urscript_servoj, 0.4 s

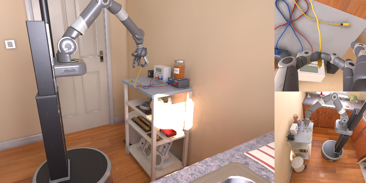R joints -5 35 13 97 -16 41 -103, 670 178 1010, 20 12 -97, -36 93 5, 0, tips 0 -11 158, 30 95 176, 0 10 160, -30 94 177. Torso joints 829. Base. Camera 68 -1358 1292, 32 90 -30, 94 -34 -1
servoj([-0.0844, 0.6153, 0.2236, 1.6926, -0.2866, 0.7201, -1.7903])
rq_move(255)
set_thumb([0.000, -0.011, 0.158])
set_index([0.030, 0.095, 0.176])
set_middle([0.000, 0.010, 0.160])
set_ring([-0.030, 0.094, 0.177])
set_torso([0.829])
set_base([0.000, 0.000, 0.0000])

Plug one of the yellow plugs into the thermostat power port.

servoj([-0.2146, 0.8362, 0.1282, 1.4659, -0.2951, 0.7778, -1.6661])
set_thumb([0.000, -0.004, 0.153])
set_index([0.030, 0.094, 0.176])
set_middle([0.000, -0.003, 0.152])
set_base([0.000, 0.000, 0.0002])
